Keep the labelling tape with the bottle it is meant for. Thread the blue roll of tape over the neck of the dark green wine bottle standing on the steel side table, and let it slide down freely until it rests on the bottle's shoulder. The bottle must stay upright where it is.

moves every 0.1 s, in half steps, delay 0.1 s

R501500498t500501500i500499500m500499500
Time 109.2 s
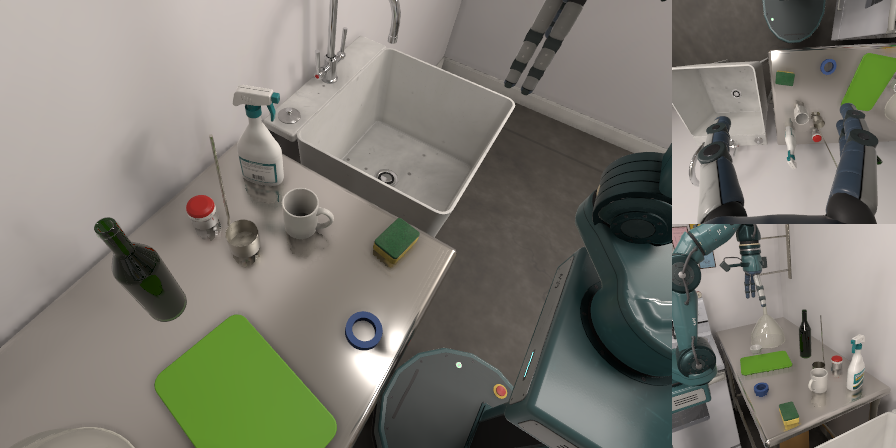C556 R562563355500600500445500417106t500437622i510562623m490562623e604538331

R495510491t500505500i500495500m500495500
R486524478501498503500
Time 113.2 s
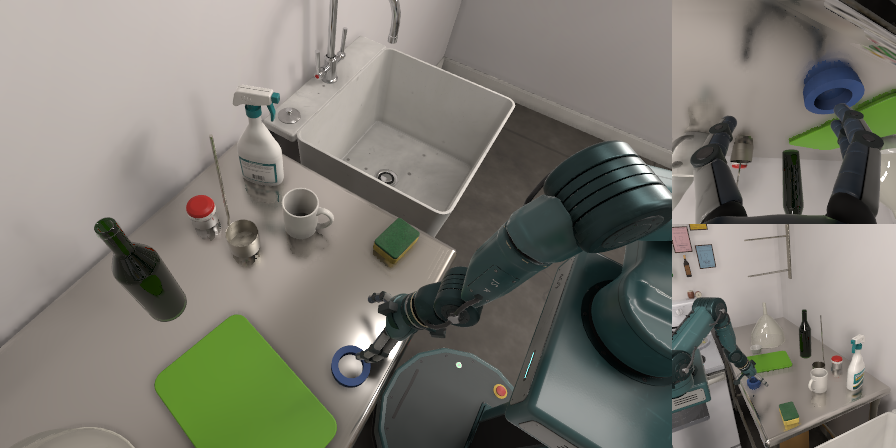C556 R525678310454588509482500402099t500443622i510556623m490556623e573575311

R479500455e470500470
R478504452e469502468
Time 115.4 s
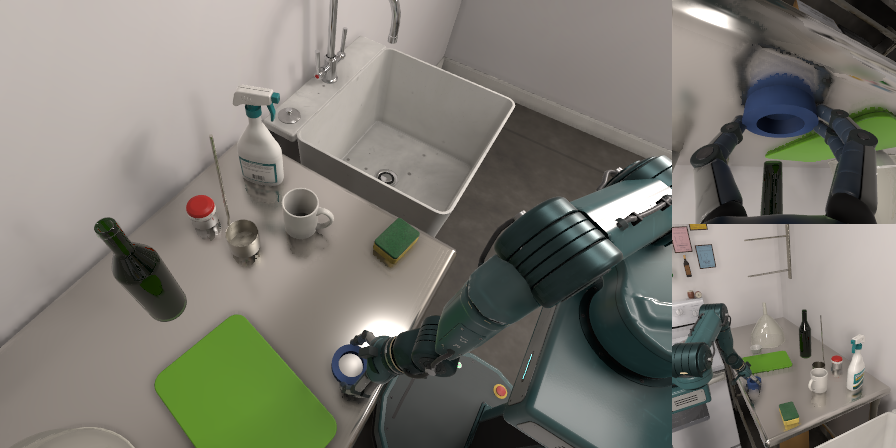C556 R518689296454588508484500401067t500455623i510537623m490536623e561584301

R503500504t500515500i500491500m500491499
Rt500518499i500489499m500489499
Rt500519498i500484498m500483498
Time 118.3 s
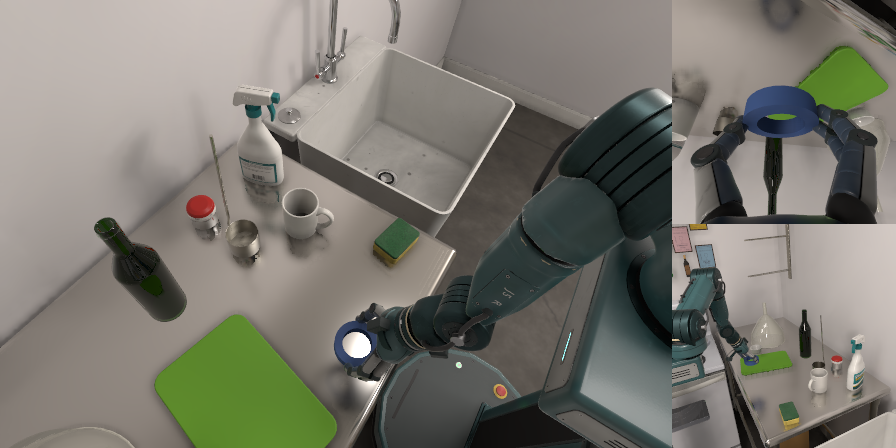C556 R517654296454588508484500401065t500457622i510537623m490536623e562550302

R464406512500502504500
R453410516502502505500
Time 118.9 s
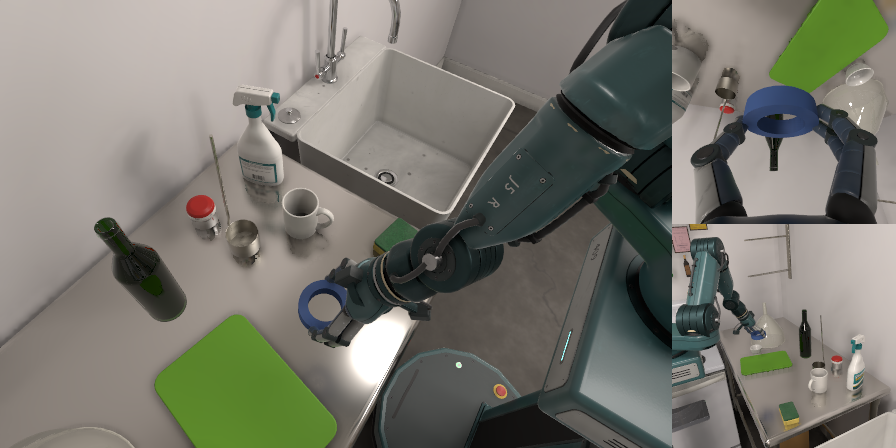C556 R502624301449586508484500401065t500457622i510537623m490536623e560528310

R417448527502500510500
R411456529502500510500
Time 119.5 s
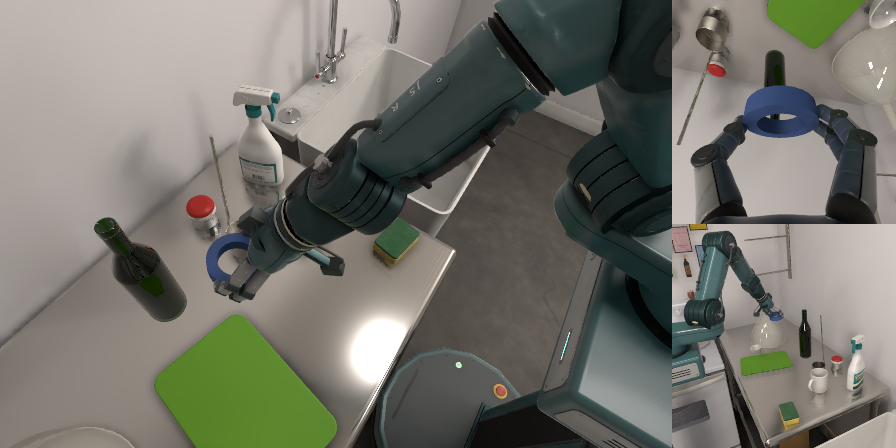C556 R472610310441580510483500401065t500457622i510537623m490536623e548525311

R412482532503500508500
R409484535501500507500
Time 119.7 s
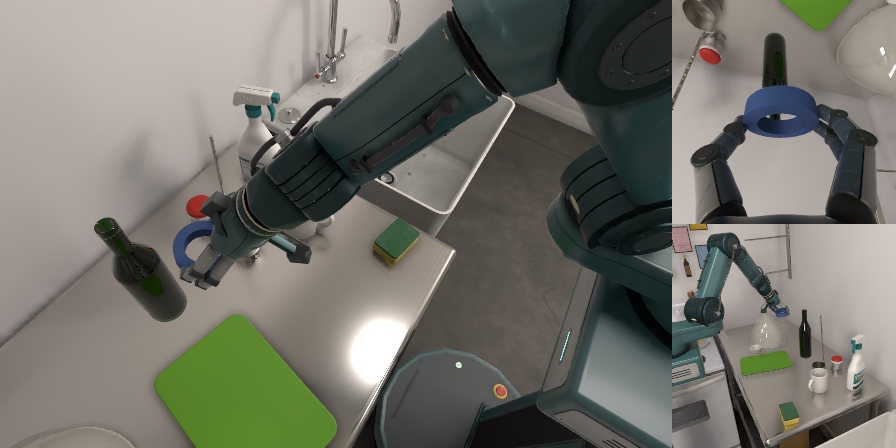C556 R464609313440579510484500401065t500457622i510537623m490536623e542527309

R405488537501502507500
R406494536
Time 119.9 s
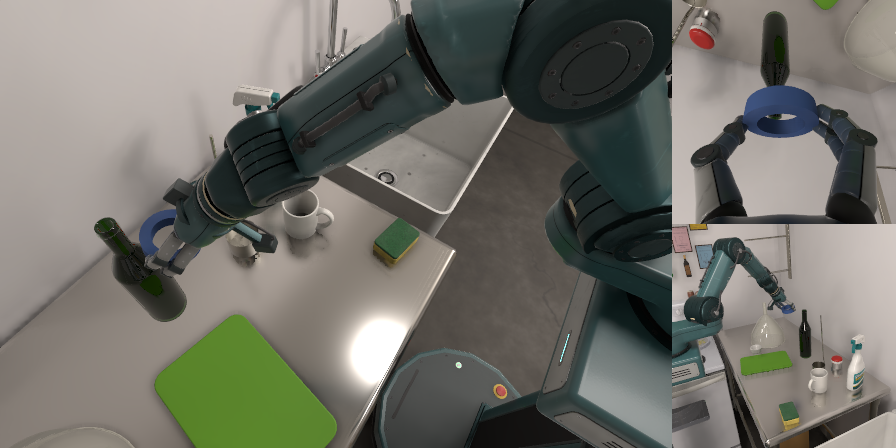C556 R451607317437577511484500401065t500457622i510537623m490536623e536532311

R413498530500500504500
R427500523
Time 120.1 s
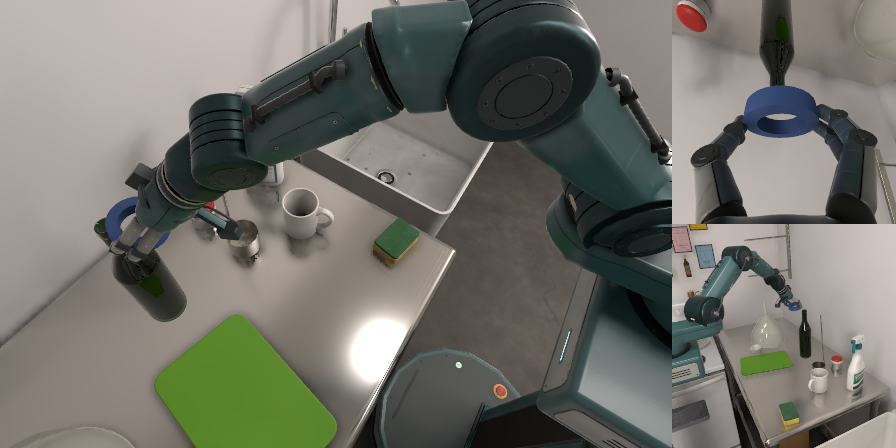C556 R441606321436576511483500401065t500457622i510537623m490536623e530539312

R447502519
R466502515
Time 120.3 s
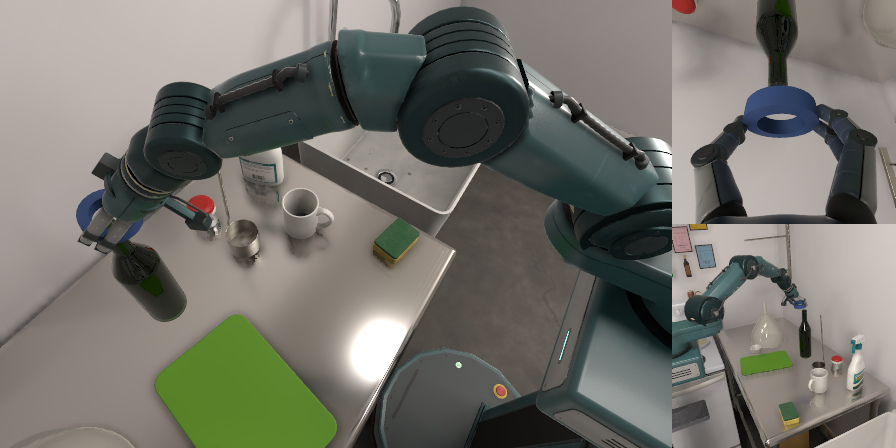C556 R432606323436576511484500401065t500457622i510537623m490536623e525548313

R482500511
hold
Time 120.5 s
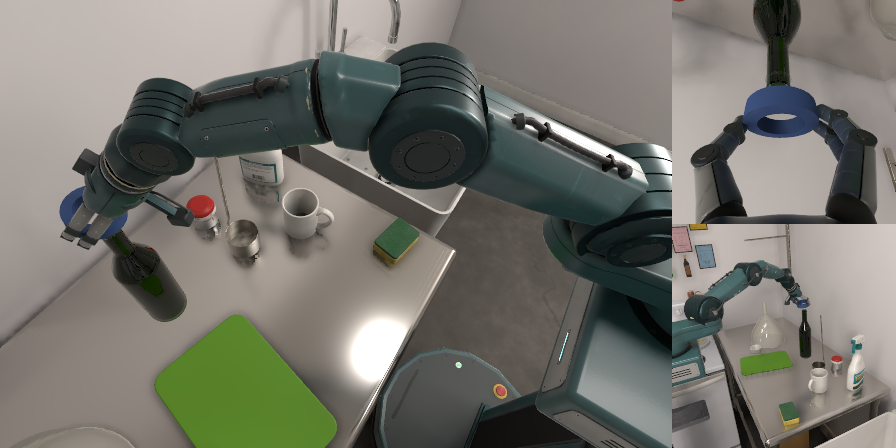C556 R427606324436576511483500401065t500457622i510537623m490536623e521554313

hold
hold
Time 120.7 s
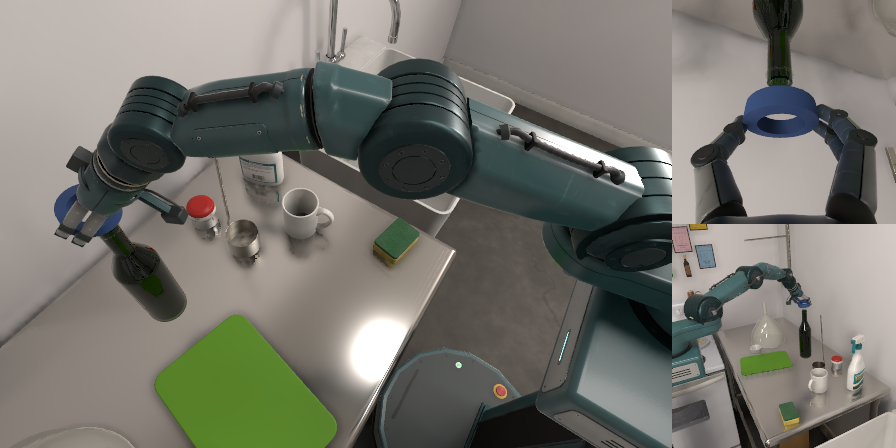C556 R426606325435576511483500401065t500457622i510537623m490536623e520556313

hold
hold
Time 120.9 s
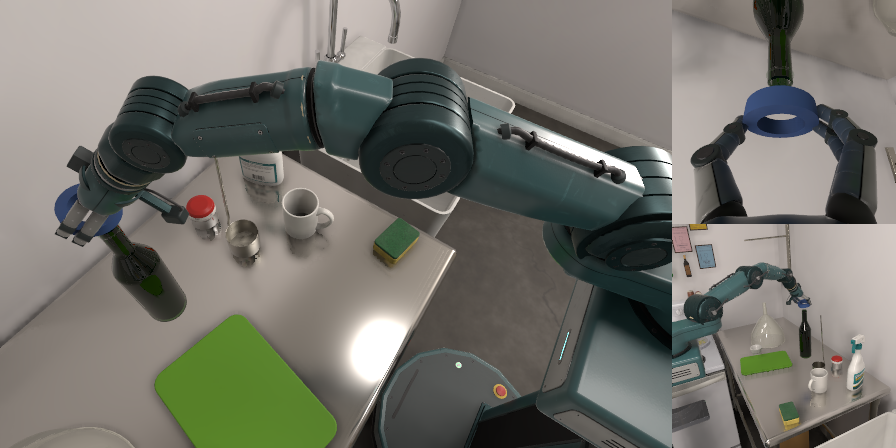C556 R426606325435575511483500401065t500457622i510537623m490536623e520556313

R507498499
R509496500
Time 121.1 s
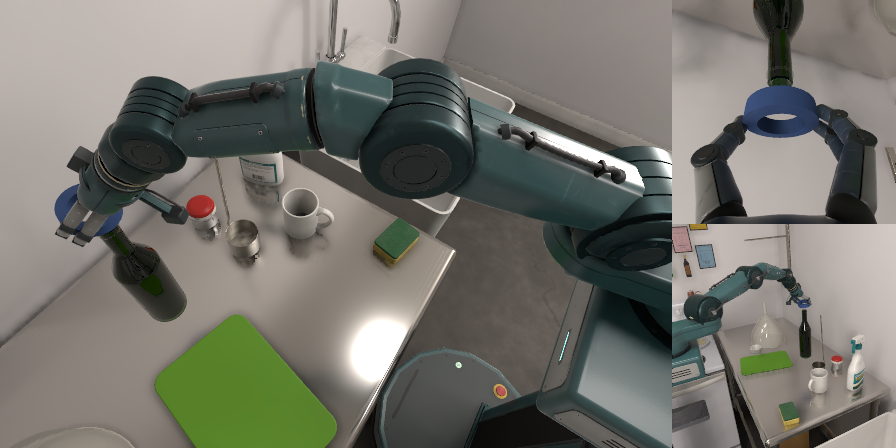C556 R426606325435575511483500401065t500457622i510537623m490536623e520556313

hold
hold
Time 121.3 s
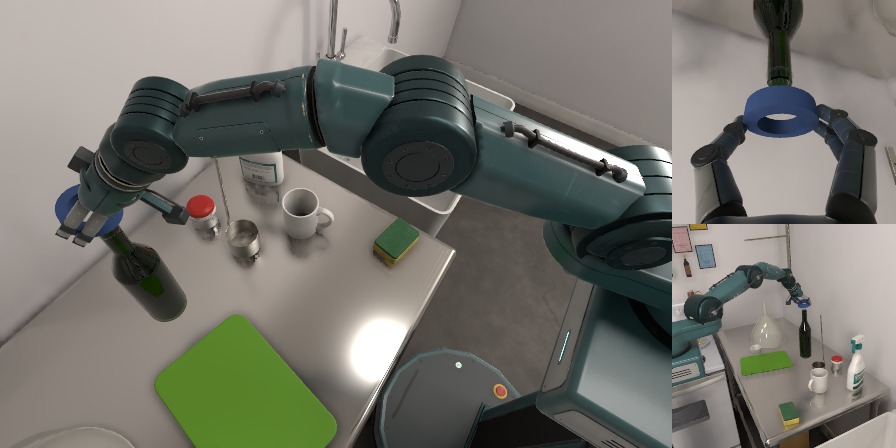C556 R426606325435575511483500401065t500457622i510537623m490536623e521555313

hold
R506514501
R506528501
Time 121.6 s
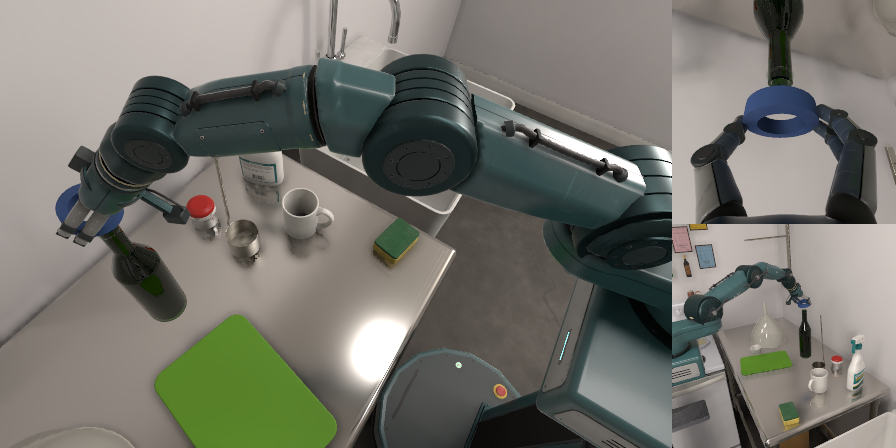C556 R426606325435575511483500401065t500457622i510537623m490536623e521555313

R506538501
R506544501
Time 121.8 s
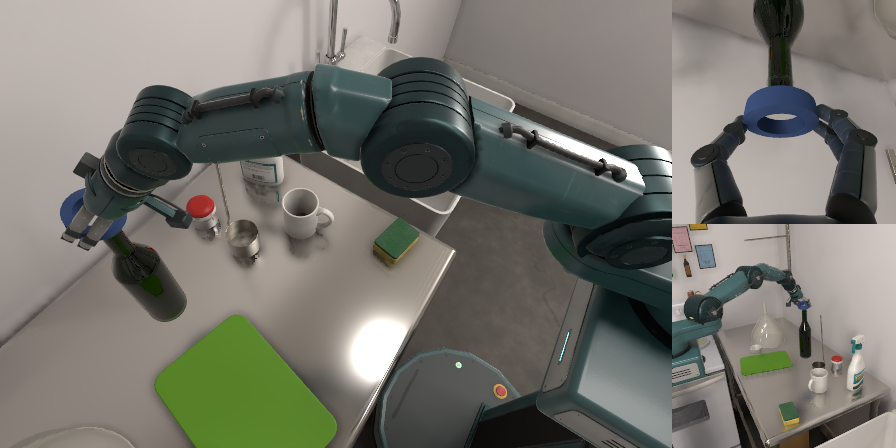C556 R426610325435575511483500401065t500457622i510537623m490536623e520556313

R506546501
R506546501
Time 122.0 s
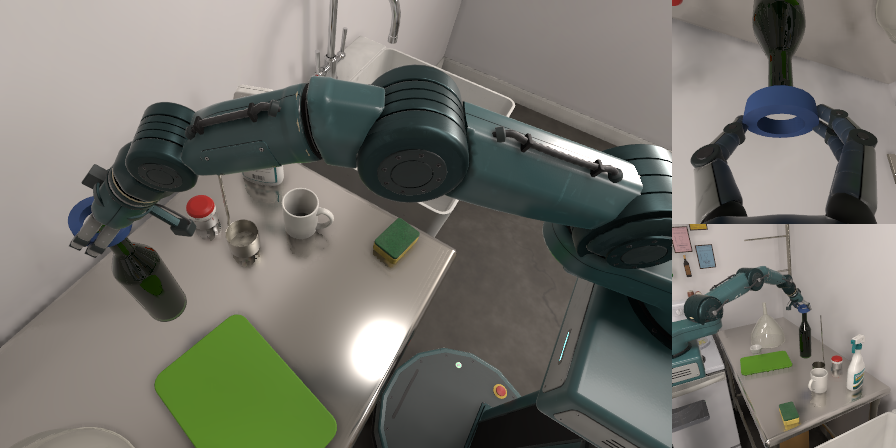C556 R427615325435575511483500401065t500457622i510537623m490536623e520558314

R504542500
R504538500
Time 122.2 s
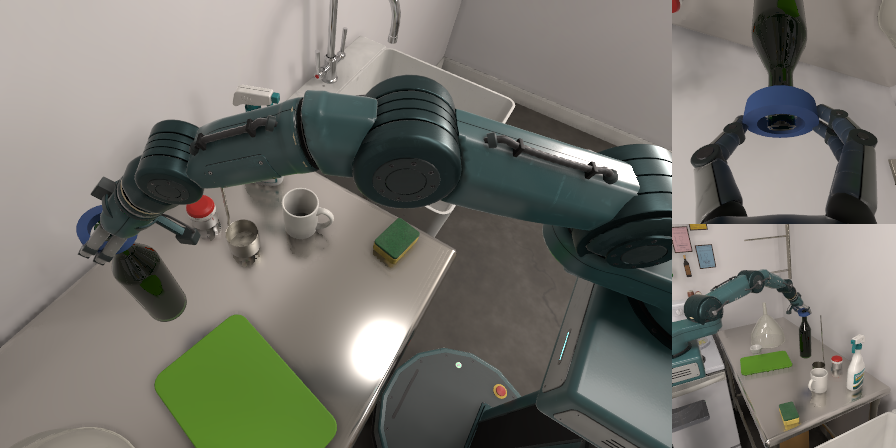C556 R427620325435575511483500401065t500457622i510537623m490536623e519561314

R506532501
R506524501
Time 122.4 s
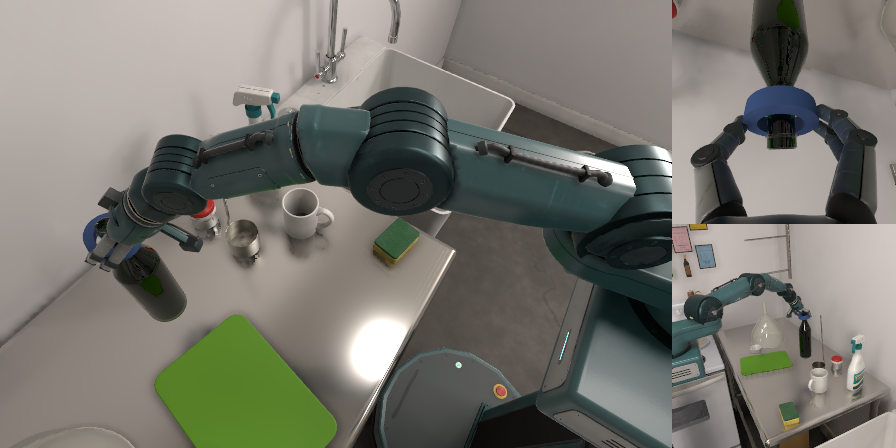C556 R426625325435575511483500401065t500457622i510537623m490536623e519564314

R506512501
hold
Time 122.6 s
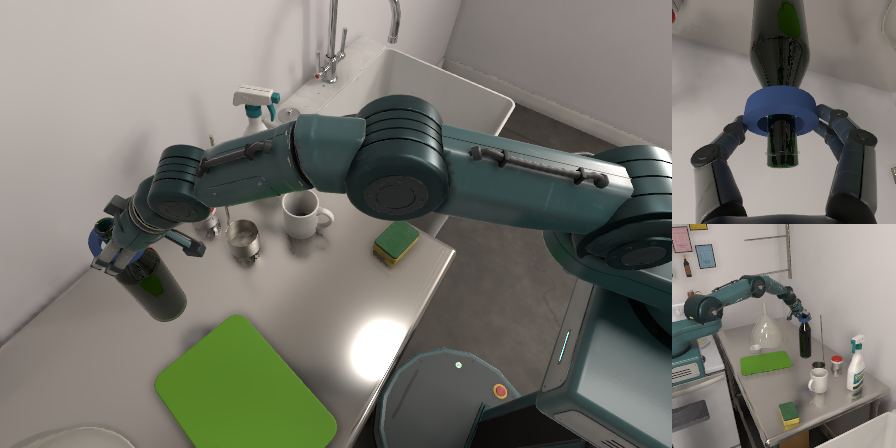C556 R427628325435575511483500401065t500457622i510537623m490536623e518566314

hold
hold
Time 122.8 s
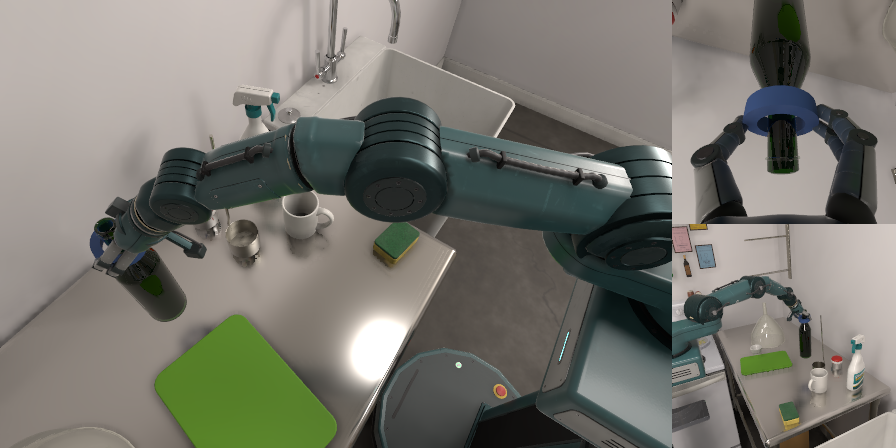C556 R427629325435575511483500401065t500457622i510537623m490536623e518566314

R504494500t500510500i500492500m500492500
R504492500t500499500i500500501m500500501
Rt500499500i500501500m500501500
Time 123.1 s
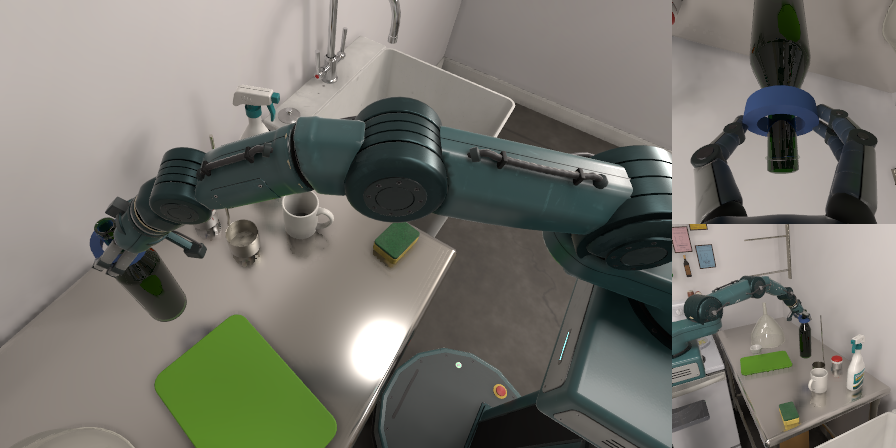C556 R427628325435575511483500401065t500457622i510537623m490536623e518566314

R506496501t500498500i500502500m500502500
R506494501t500497500i500504500m500504500
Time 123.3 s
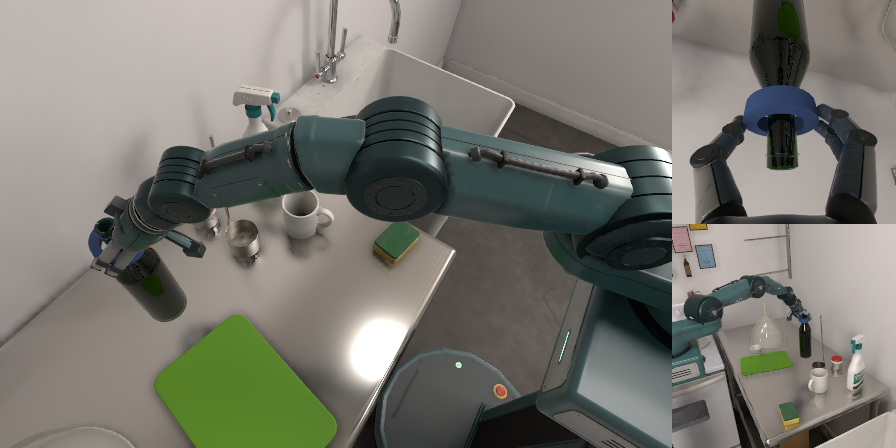C556 R427628325435575511483500401068t500455622i510538623m490538624e518566313

R504490500t500493500i500509500m500510500
R507478499t500486500i500516500m500517500
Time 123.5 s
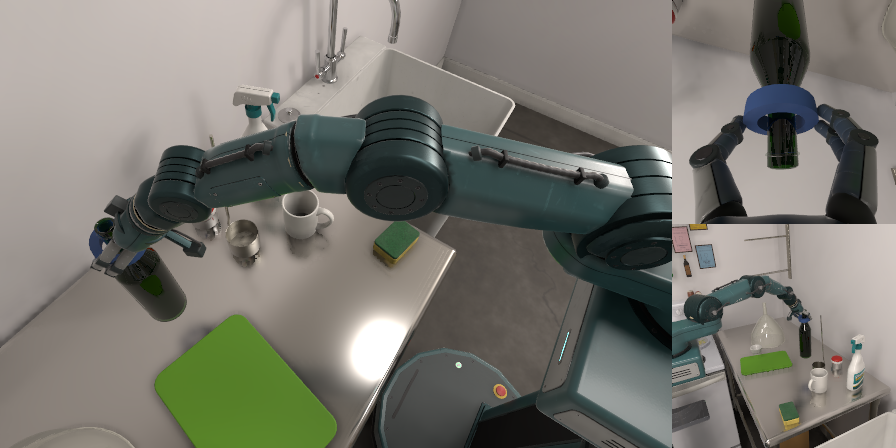C556 R427627325435575511483500401071t500454622i510540623m490539624e518565314

R509466500t500484500i500520500m500521500
R515450500t500489500
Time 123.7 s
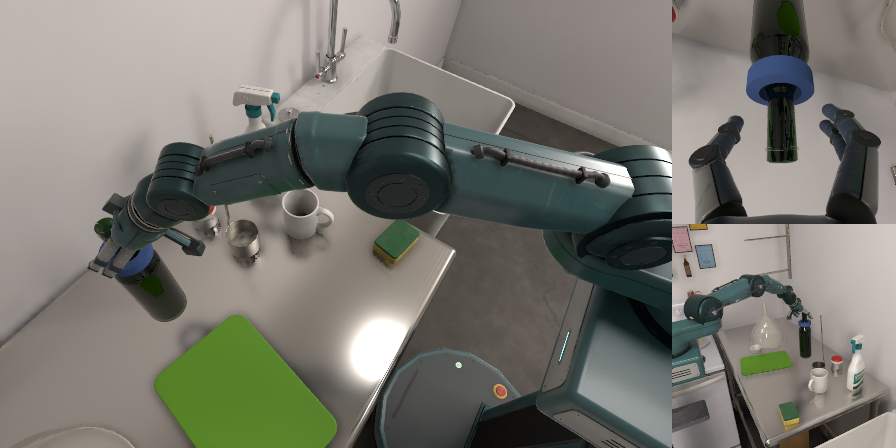C556 R427626325435575511483500401086t500448623i510548624m490547624e519564314

R523434498
R537422495
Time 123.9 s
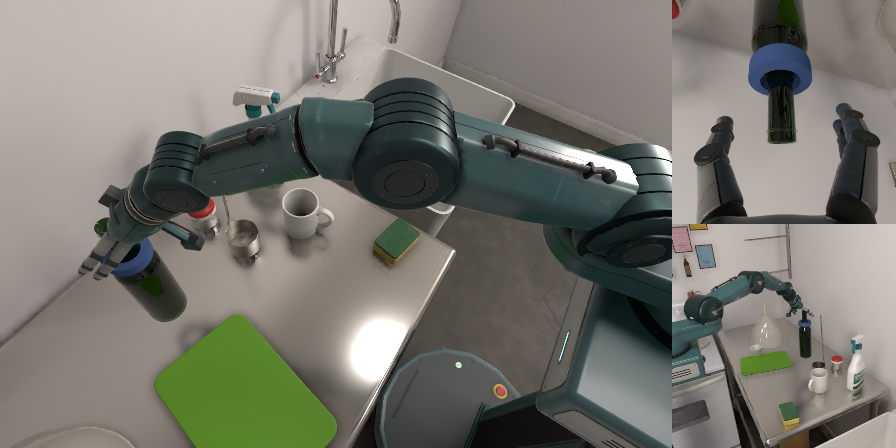C556 R428621325435575511483500401106t500438623i510561624m490561624e520559314

R552418493
R560430490
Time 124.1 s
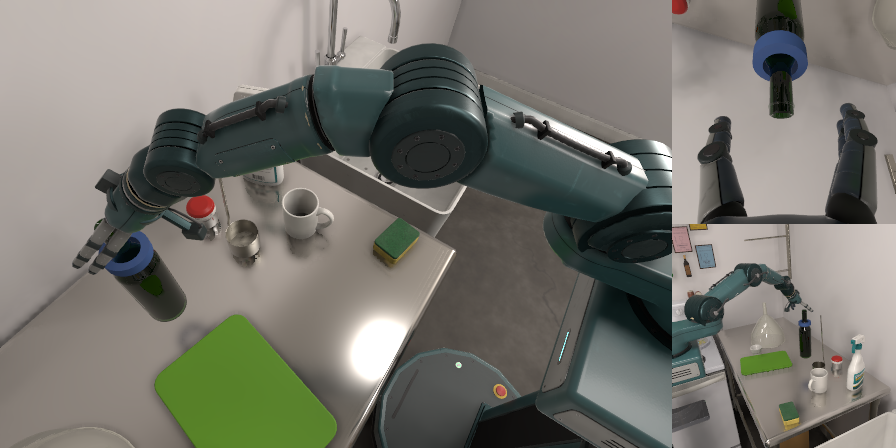C556 R431612324435575511483500401106t500437623i510563623m490563624e523551314

R561448491
R556464493
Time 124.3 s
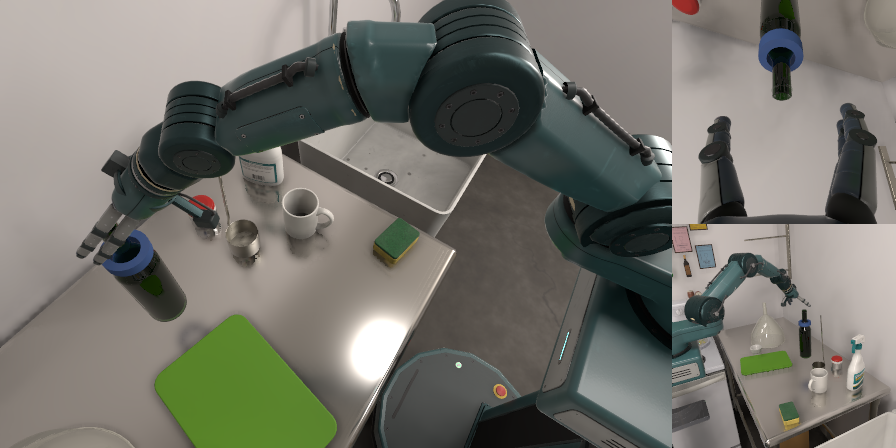C556 R437604323435575511483500401106t500437622i510563623m490563624e529541314

R547478493
R529490496
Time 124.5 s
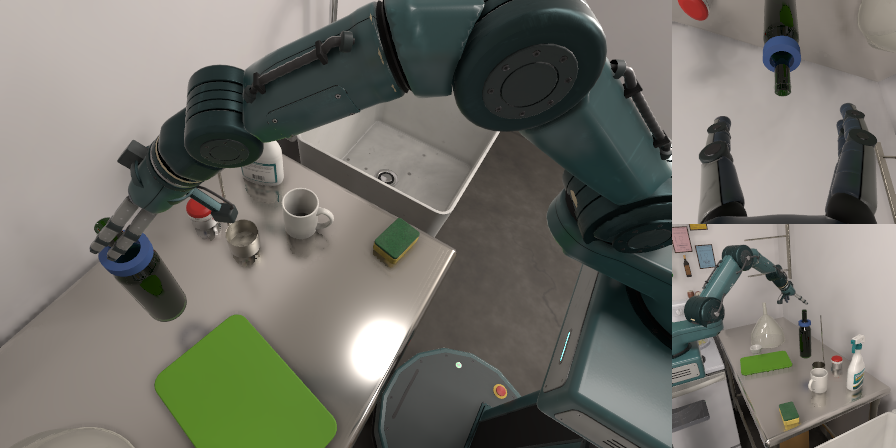C556 R443600322435575511483500401106t500436622i510563623m490563624e534535314

hold
hold
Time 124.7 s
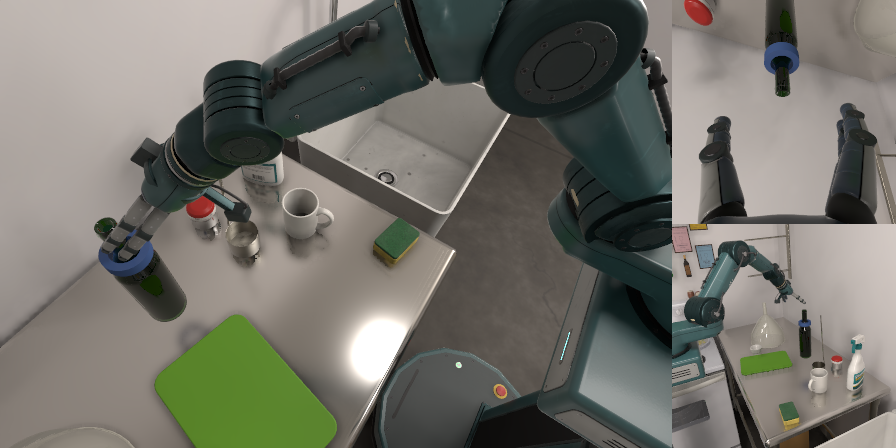C556 R447599322435575511483500401106t500436622i510563623m490563624e537533314

hold
hold
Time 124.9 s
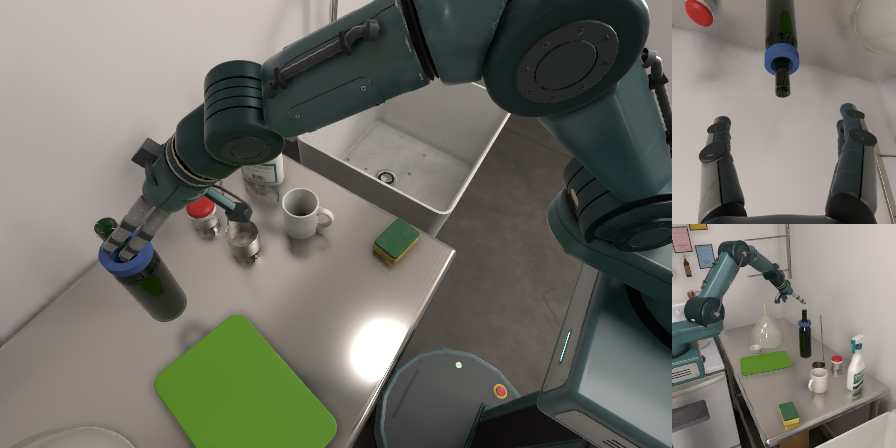C556 R446599322435575511483500401106t500436622i510563623m490563624e537533314

hold
hold
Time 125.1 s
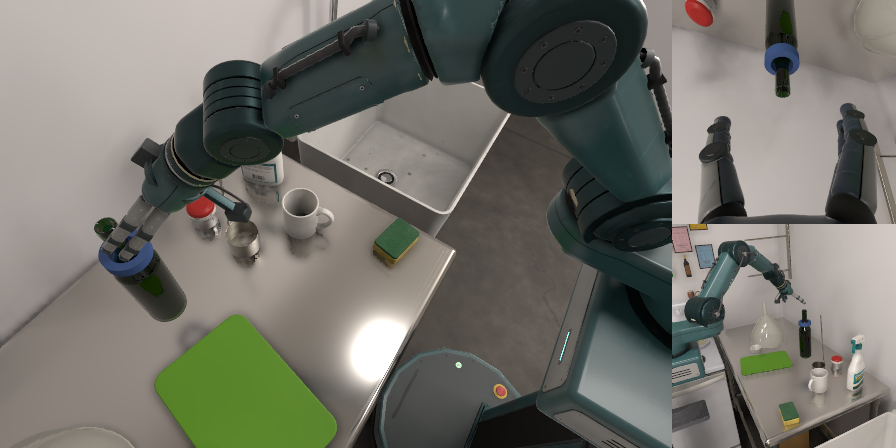C556 R446599322435575511483500401106t500436622i510563623m490563624e537533314

hold
hold
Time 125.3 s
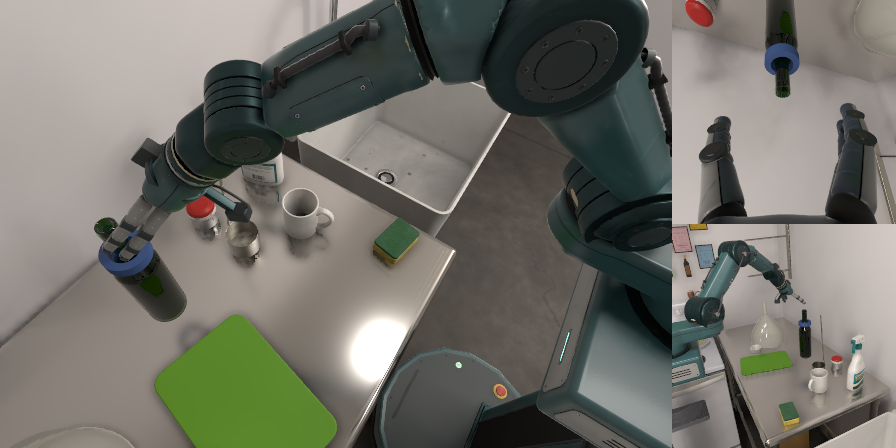C556 R447599322435575511483500401106t500436622i510563623m490563624e537533314

hold
hold
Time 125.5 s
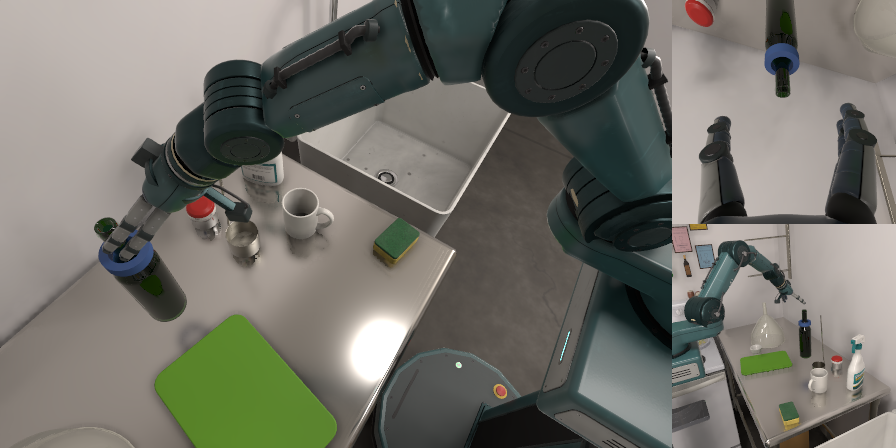C556 R447599322435575511483500401106t500436622i510563623m490563624e537533314

hold
hold
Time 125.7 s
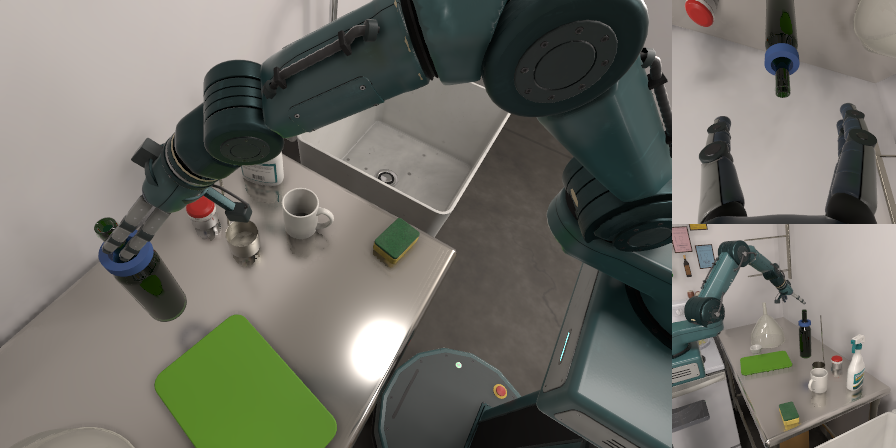C556 R446599322435575511483500401106t500436622i510563623m490563624e537533314

done
